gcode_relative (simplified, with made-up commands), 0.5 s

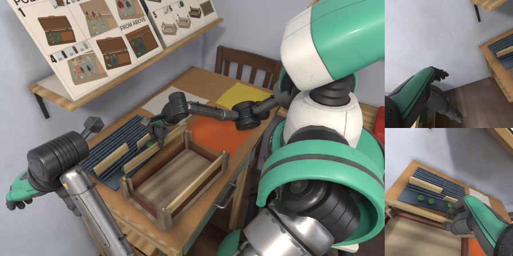R 484 -68 943, 0 10 -100, 85 -52 -5, 4, tips 13 34 125, 20 51 123, 5 56 124, -13 77 121, -27 79 110. L 522 322 1111, 0 0 -100, -100 0 0, 96, tips 15 12 123, 21 -106 124, 4 -106 125, -13 -107 122, -28 -104 102. Base. Camera 146 525 1585, 25 -72 -65, -94 -33 0

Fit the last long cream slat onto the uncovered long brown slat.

T1 G91 G1 X-0.5 Y0.0 Z-6.8 A0.0 B0.0 C0.0 S0.0
